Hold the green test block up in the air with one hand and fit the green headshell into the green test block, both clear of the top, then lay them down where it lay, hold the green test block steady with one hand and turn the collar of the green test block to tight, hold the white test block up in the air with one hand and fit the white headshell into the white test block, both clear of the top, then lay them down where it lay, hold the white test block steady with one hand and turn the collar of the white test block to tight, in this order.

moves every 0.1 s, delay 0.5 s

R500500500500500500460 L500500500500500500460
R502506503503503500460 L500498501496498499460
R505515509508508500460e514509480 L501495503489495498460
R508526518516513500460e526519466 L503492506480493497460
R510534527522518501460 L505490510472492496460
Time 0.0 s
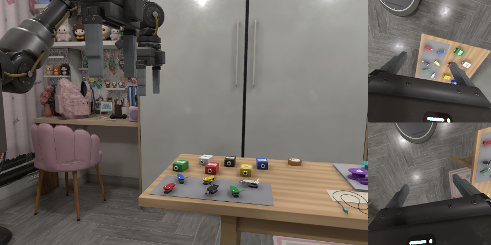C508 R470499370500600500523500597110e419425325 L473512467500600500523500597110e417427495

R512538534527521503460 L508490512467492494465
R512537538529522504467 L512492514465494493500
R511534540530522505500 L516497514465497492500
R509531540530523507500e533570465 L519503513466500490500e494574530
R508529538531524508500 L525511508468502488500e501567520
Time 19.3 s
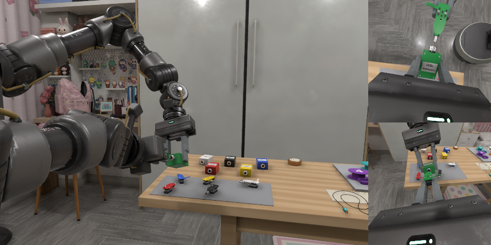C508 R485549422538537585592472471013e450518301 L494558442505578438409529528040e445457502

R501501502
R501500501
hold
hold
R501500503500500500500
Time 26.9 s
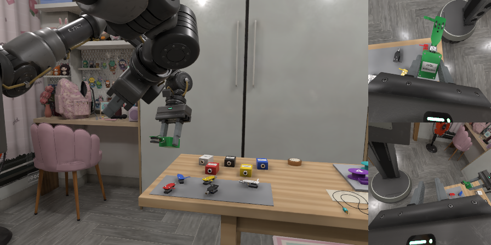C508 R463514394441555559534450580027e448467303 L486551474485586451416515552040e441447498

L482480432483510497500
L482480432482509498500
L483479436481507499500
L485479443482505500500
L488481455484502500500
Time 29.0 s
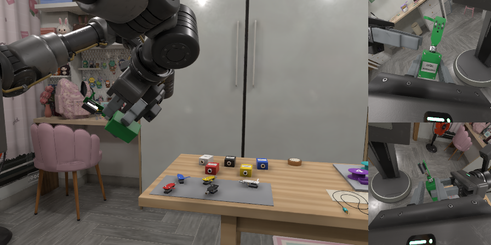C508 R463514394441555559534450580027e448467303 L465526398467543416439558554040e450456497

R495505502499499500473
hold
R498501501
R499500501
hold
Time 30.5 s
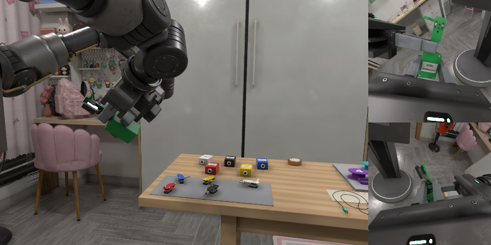C508 R458519399441554559533449580015e449468307 L465526398466543416439558554040e450456496

R500499499528521510500
R500499499528520510500
R500499498526519509500
R500499498522517508500
R500500498518514507500
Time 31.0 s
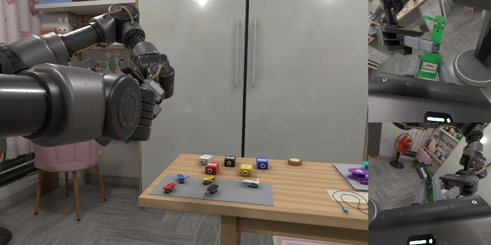C508 R458518400466507594564429529015e448503279 L465526397466543416439558555040e450456496

R500501499514510506500
R500501499508506504500
R500502499503502502512
hold
hold
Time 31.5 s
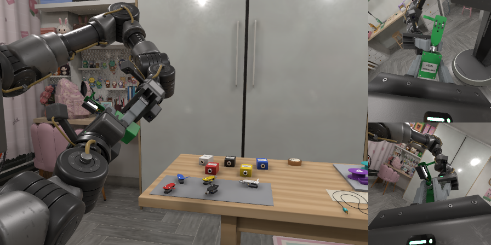C508 R458517400499463593574437476017e435539275 L465526398465544417440557556040e450456495

hold
hold
hold
R499500500492495498500
R499500501484489496500
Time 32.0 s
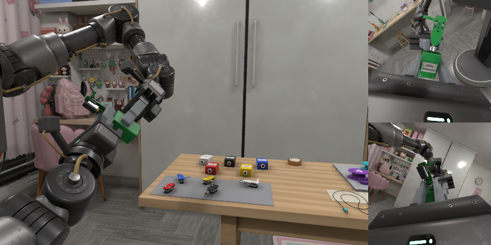C508 R459518399506454589574443465025e430549278 L465526398466543416439558554040e450456496

R499499501475483494500
R499500501468479493500
R499500501465476491500e535401507
R498501501464474491500
R498501500465473491500
R499501499465473491500
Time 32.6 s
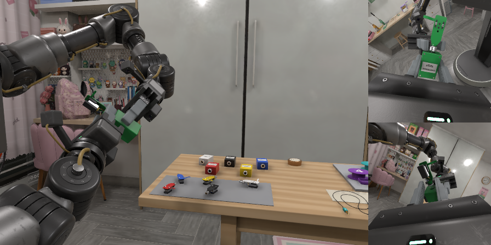C508 R458518399502460592575440473027e434542275 L465525398466543416439558554040e450456496

R499501499468475491500
R500500499472478492500
R499501499479482494500
R499501499485487495473
R499501499492493497500
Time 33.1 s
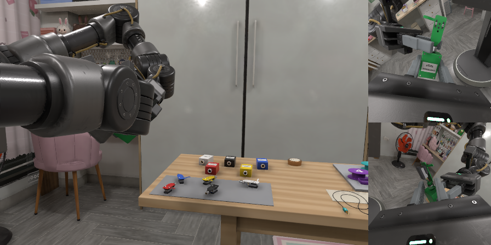C508 R458518400458522588561435545027e449496281 L465526398466543416439558554040e450456496

R500500500497497499500
hold
hold
hold
R499501500501501500500
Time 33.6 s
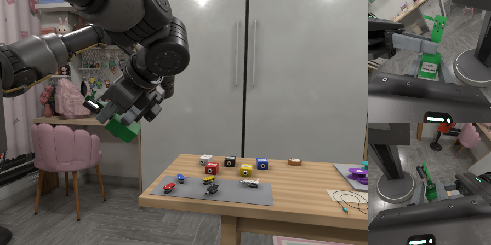C508 R458519399439558554533457584027e448466311 L465526398466543416439558554040e450456496

R499501500505505502500
R499501500511510504500
R500501500519515506500
R500500500524519507500
R500499500527522508500
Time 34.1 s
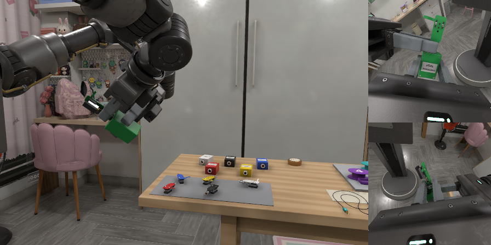C508 R458519399438561548529460587015e447464314 L465526398466543416439558554040e450457496

R500499501528523508500
R500499501528523509500
R500499500528523509500
R500499500528523509500
R500499499528522508500
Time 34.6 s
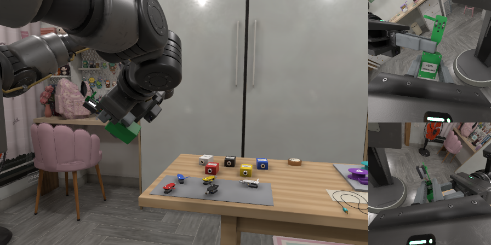C508 R458519400446543572547444568015e450479294 L465526398466543416439558554040e450456496

R500500499525520508500
R500500499522518507500
R500500499517514506500
R500501499512510504500
R500501499507505502500
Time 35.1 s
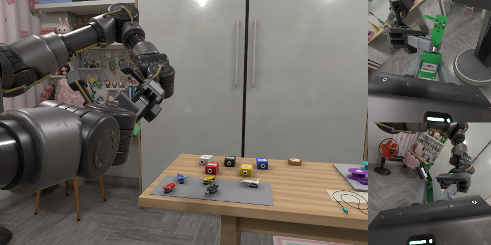C508 R458518400479494598572431511015e443519273 L465526397466544417440558555040e450456496

R500502499503502501512
hold
hold
hold
hold
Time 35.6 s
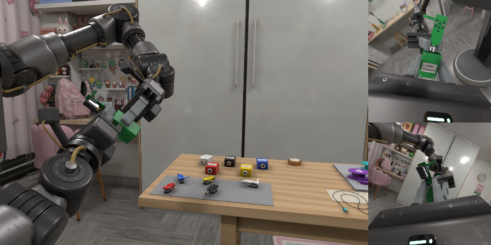C508 R459517400509459591575442467015e431547276 L465526398466543416439558555040e450456496

hold
R500499500494495499500
R499499501486491498500
R499499502478486497500
R498500502473482496500
R499500501471478495500
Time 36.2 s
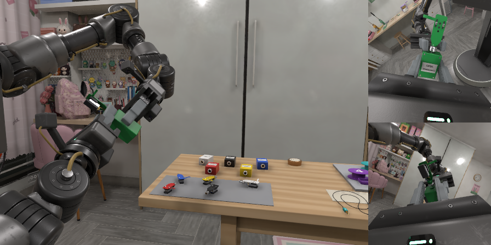C508 R459518400511457590575444464027e429549277 L465525398466543416439558554040e450456496

R499501500471477494500
R499501500474478495500
R500501499477481495500
R500501499482486496500
R500500499487490497473
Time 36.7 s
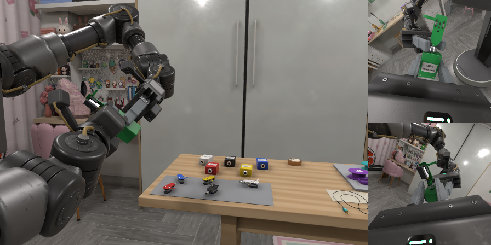C508 R458517400492482598576435494027e439529272 L465525398466543416439558554040e450456496

hold
R499500500498498499500
hold
hold
hold
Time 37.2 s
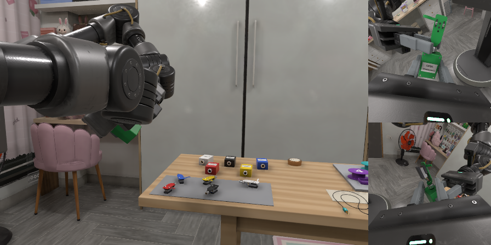C508 R458518400461523589565438544027e449496282 L465526398466543416439558554040e450456496

R499500500501501501500
R499500501505504502500
R499500501511509503500
R500500501519516505500
R500499500524520506500
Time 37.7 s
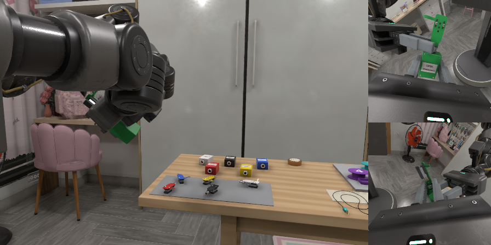C508 R458518400456531584560440553015e450491285 L465526398466543416439558554040e450456496

R500499500527523507500e478573478
R500498500528523507500
R500499500525522506500
R500499500522519506500
R500499499517515505500
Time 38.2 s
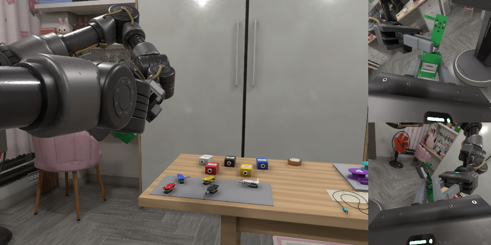C508 R459518400466516593567435536015e447503278 L465526398466543416439558554040e450456496

R500500499513510504500
R500501499507506503500
R500501499503502502512
hold
hold
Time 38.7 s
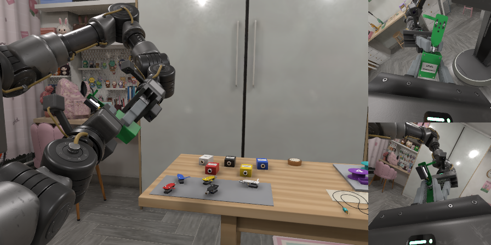C508 R459517400507469595576440475015e435538273 L465526398466544417439557555040e450456496

hold
R500500500
hold
hold
R498504491
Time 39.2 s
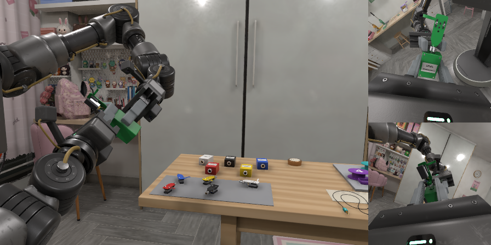C508 R459517400514461591576445465027e430548276 L465526398466543416439558554040e450456496

R497508482
R496511475
R496511472 L500501501
R496510476 L505507511503500501500
R497507483 L511514524507500503500
R499504491 L518520539512499504500
L522525550515498505500
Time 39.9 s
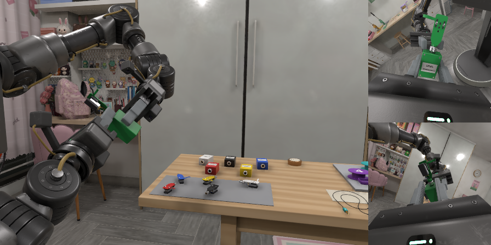C508 R458519396514461591576445465027e428548273 L465526398466543416439558554040e450456496

R500500500 L524526557516496505500
L525525561516495505500
L524524563516493504500
L522523564517492503500
L520523565517491502500
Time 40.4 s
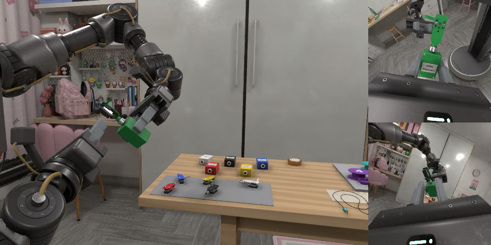C508 R457523387514461591576445465027e422549264 L471532409465551421437549560040e449456497

L519522565516490501500
L518523566517489500500
L517524566517490499500
L515525566518490498500
L513526567518490497500
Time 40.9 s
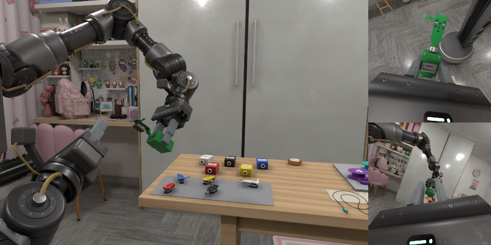C508 R457523387514461591576445465027e422549264 L483544440469568434427527562040e447453496

L510526567519491496500
L508526568519492495500
L507525568520493495500
L505526568521494495500
L502527562520495495500
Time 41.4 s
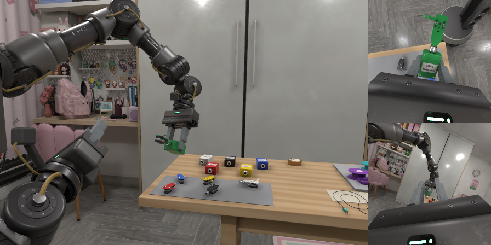C508 R457523387514461591576445465027e422549264 L492556473481585451416512553040e449452495

L500529552517497496500
L499529533511498497500
L499527516506499498500
L500522505
L500516500
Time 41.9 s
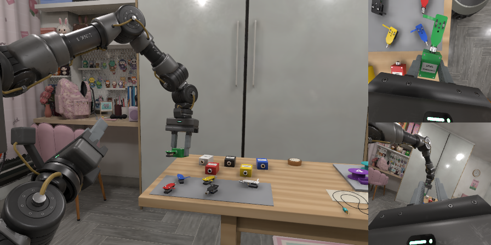C508 R457523387514461591576445465027e422549264 L495569507493598480411502545040e452457494

L500510500
L500506500
L500503500
L500501499500500500513
hold
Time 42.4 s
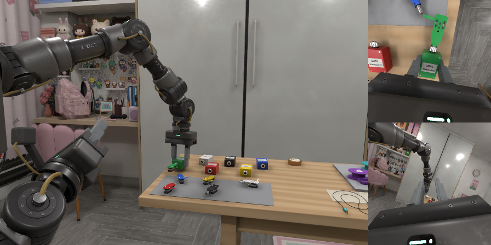C508 R457523387514461591576445465027e422549264 L495582519497600493410500543040e456467496

hold
L499501500
hold
hold
hold
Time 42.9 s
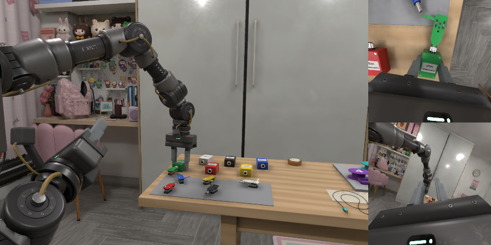C508 R457523387514461591576445465027e422549264 L495585519497600493410500543040e457469496

hold
R499499494501498509505 L501492501
R498498488503495521500 L501482501
R497497481506491533500 L501471502
R498495477509489541500e483504483 L502464503498497498487
R500495475511488545500e482503482 L507457507492491493500
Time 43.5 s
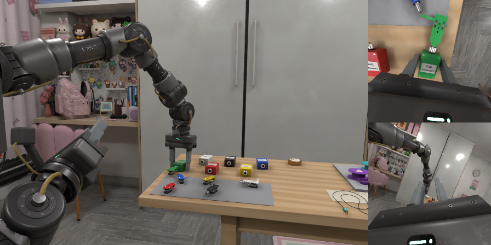C508 R457523387514461591576445465027e422549264 L495585519497600494410500543053e457469496

R502494476513488547500e482503484 L510452512486484488500
R502494478515488548500e482504486 L510453516480479484500
R503493479516488547500 L508459517476476483500
R505494480517488546500 L507469514473476483500
R507493480519488546500 L509477510471476484500
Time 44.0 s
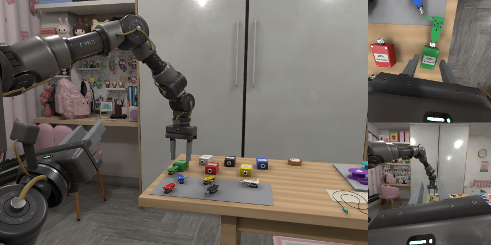C508 R456522380521461590595484471032e417551259 L496575520498600493409501541053e454462496

R509494482520488545500 L513489503469477486500
R509494484521488543500e493499493 L518499494467479489500e471554524
R511494486522488543500 L528508482466480493500
R513494487524488543500 L537514472466482497500
R515494487526488543500 L546516462469485500500
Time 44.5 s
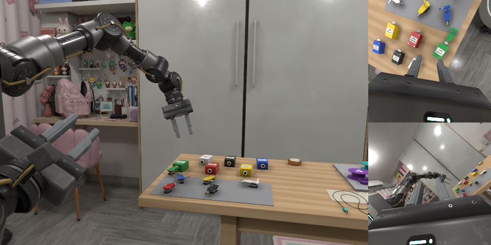C508 R458519368535461585577564498032e408552251 L500553527530588465406533501040e427462515

R516495489527487542500 L550516456473488503500
R517494492528487541500e504500503 L551515452479490507500
R519494494529487540500 L550513449483491510500
R522493497530486539500 L548511447488492513500
R524493498531486538500 L545512446492493515500
